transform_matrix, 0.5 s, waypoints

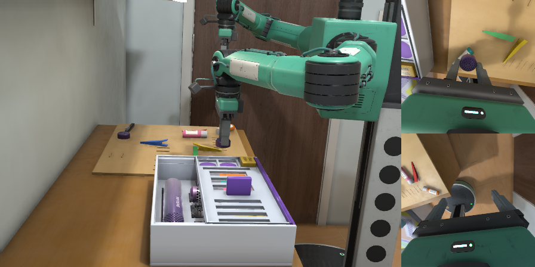R 458 -252 242, 1 0 -100, 0 -100 0, 110. L 406 323 95, 1 -4 -100, 19 -98 4, 41. Base. Camera 338 1508 448, 11 -95 -28, -99 -12 5
right matrix: 1.000 0.001 0.005 0.458 0.001 -1.000 -0.001 -0.252 0.005 0.001 -1.000 0.242; gripper: 0.110
left matrix: 0.981 0.195 0.010 0.406 0.195 -0.980 -0.043 0.323 0.001 0.044 -0.999 0.095; gripper: 0.041
base: 0.000 0.000 0.000

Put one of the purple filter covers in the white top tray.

right matrix: 1.000 0.000 -0.001 0.458 0.000 -1.000 -0.001 -0.252 -0.001 0.001 -1.000 0.242
left matrix: 0.981 0.193 0.018 0.427 0.194 -0.977 -0.088 0.459 0.001 0.090 -0.996 0.120; gripper: 0.037
base: 0.001 0.000 0.000
